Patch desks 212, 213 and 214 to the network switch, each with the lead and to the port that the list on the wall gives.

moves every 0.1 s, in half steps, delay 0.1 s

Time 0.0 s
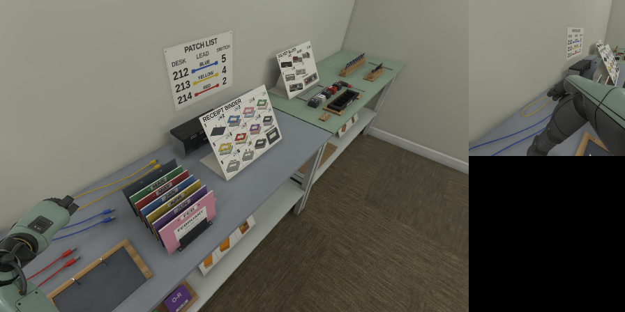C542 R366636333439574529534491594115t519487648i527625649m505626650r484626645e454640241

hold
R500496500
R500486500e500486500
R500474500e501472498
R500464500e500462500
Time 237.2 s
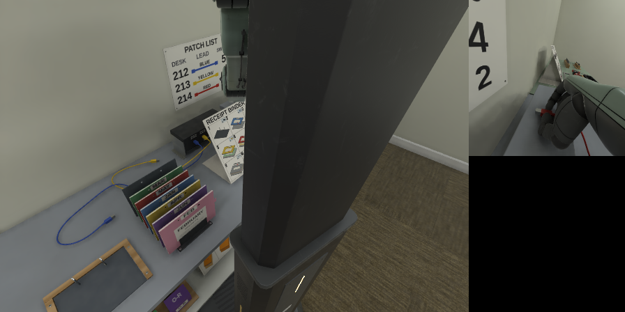C542 R511658549486587547576479561000t523542627i525570630m508552582r487549573e501576424

Rt500505499m500500496r500501497
Ri501494498m500501497r500501497
hold
hold
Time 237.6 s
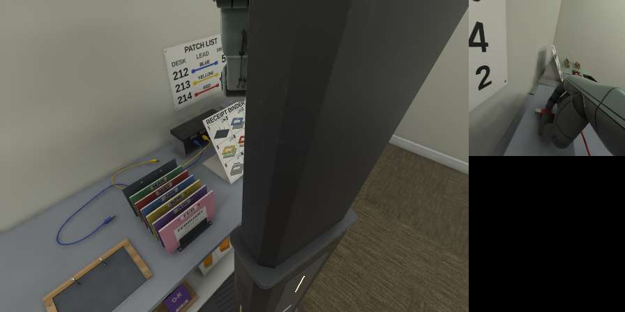C542 R511658549486587547576479561000t523543628i525569630m508553577r487550569e501576424

Rt500506498m500501499r500501499
R500502500496500503500t500504499i500496498
R502502501491500509500t500503499
R502504501485500515500t500502499i500497499m500500501r500500501
R502506501482500515500i500498499m500500502r500499502
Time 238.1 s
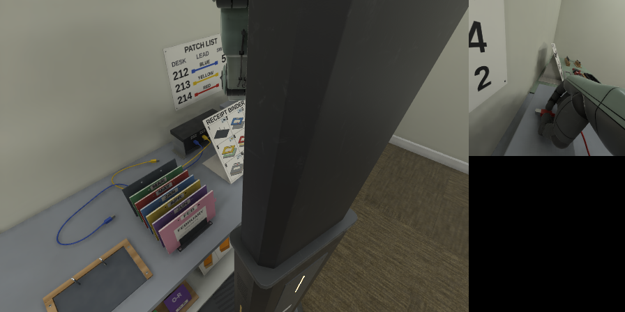C542 R511658549483588544577484562000t523543628i524569630m508554576r487551568e502575425

R500508500486500513500t499501500m500499503r500499503
R501510498m500499504r500499503
R499512497497498501500r500499503
R499512497t500501500m500500503
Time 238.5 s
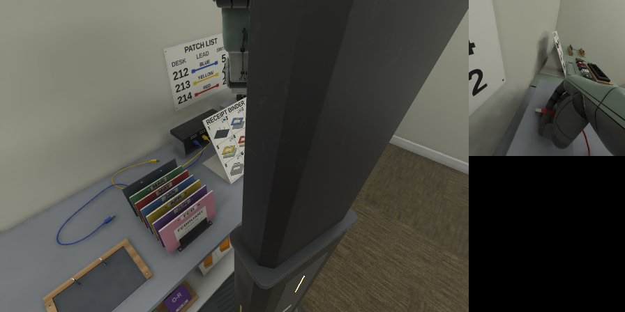C542 R511659549475590537578496563000t523542628i524570630m508553579r487550571e504571429

R499512497r500500502
R499512497m500500502
R499512497r500500501
Rr500499501
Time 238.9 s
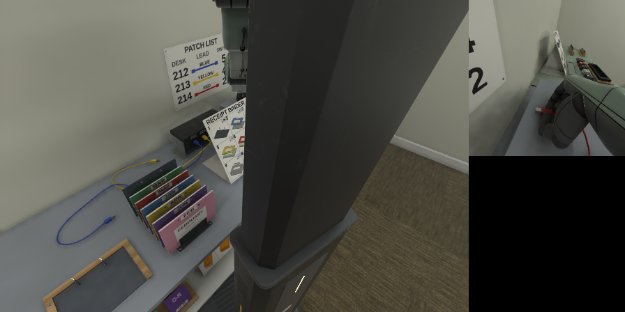C542 R511659549475590536577496563000t523543628i524570630m508553583r487550573e504569431

Rm500500501
hold
Rr500500501
Rt500505499i501494497m500500501
Rt501512496i503488494m500500499r500500499
Rt502519491i504481489m500500497r500501497
Rt502521490i504480488m500500496
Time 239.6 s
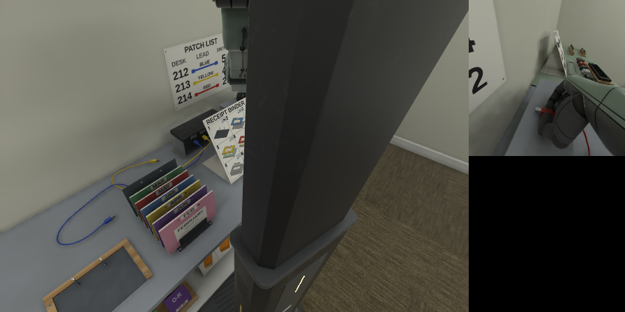C542 R511660549475590536577496563000t524543627i526569630m508552583r487549574e504569431

Rm500500496r500501497
Ri504479487m500500496r500501497
R502512497r500501497
R504504497m500501498r500501497
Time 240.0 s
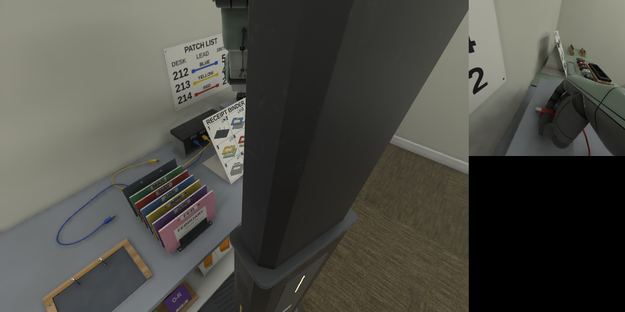C542 R511659549475590536577496563000t523543628i525569630m508553578r487551570e504569431

R502490497
R501472498500502500500
R497456494
R492450486
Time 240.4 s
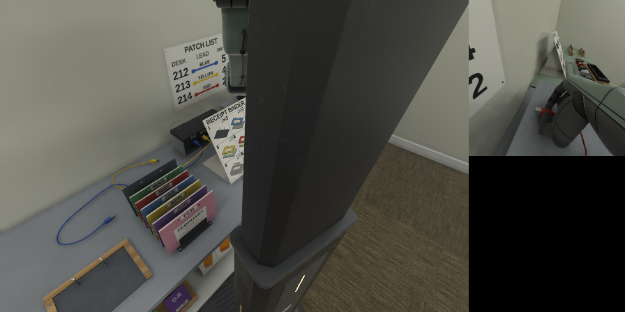C542 R512655548475590536578497563000t523544628i525569631m508553577r487551568e504574426

R489450482502500501500
R488450480503502502500
R487450470503504502500
R486448464503504502500
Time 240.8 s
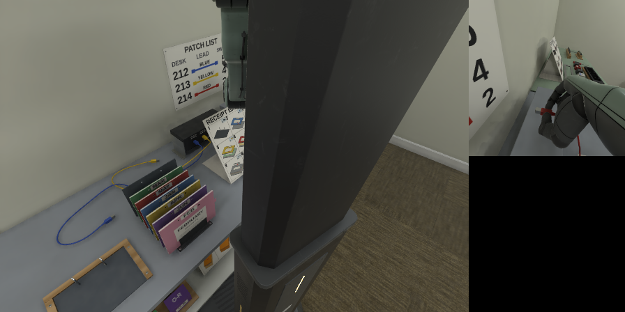C542 R509644544475589537579496562000t523544628i525569631m508553577r487551567e503583417

R485454469
R487464474501502503500
R493480487
R498494499
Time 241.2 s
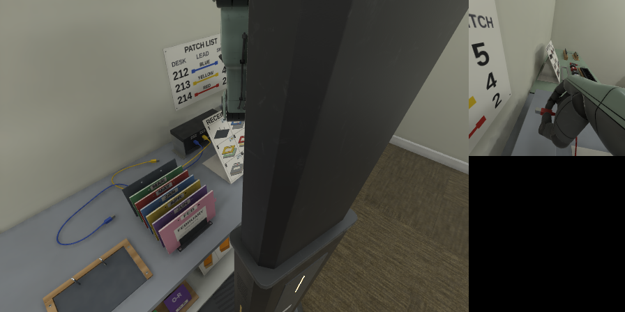C542 R506635537474588540580497560000t523544628i525569631m508553577r487551567e502589408

hold
hold
hold
hold
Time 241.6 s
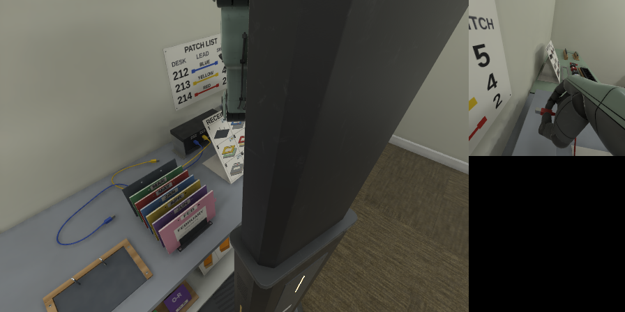C542 R506635537474588539580497560000t523544628i525569631m508553577r487551567e502589407

hold
R497500501
R496500500 B500500499
B500500497
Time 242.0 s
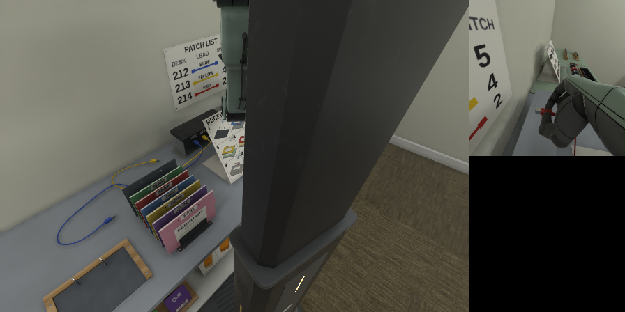C542 R506635537474588539580497560000t523544628i525569631m508553577r487551567e502589408

R497500501 B499500496
R496500500500498500500 B499500496
R493500501 B500500496
R488500500 B500500494
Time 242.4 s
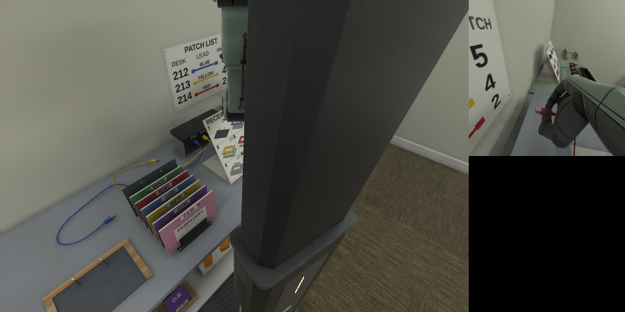C542 R507635537474588539580497560000t523544628i525569631m508553577r487551567e502589407

R486500501500498500500 B499500493
R486500501 B499500493
R482500499500498500500 B499500493
R479500500500496500500 B499500492
